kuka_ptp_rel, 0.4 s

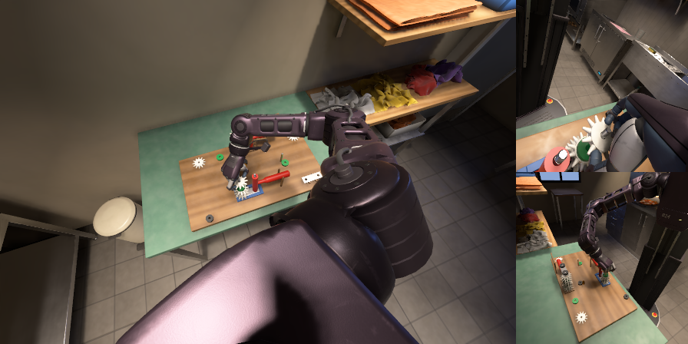R joints 38 54 -61 99 98 -74 -70, 349 -167 133, -17 -4 -99, -25 97 0, 24, tips 13 14 91, 13 64 91, 5 37 57, -8 35 51, -18 34 46. Torso joints 809. Base. Head -39 62. Camera 100 -44 711, 37 -30 -88, -64 -77 0

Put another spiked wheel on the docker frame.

PTP_REL {A1 4.57, A2 -4.62, A3 -9.27, A4 -10.72, A5 3.88, A6 -0.41, A7 -2.86}
GRIP(21.3)
SET_ring({ring_x 0.0, ring_y -0.1, ring_z 1.2})
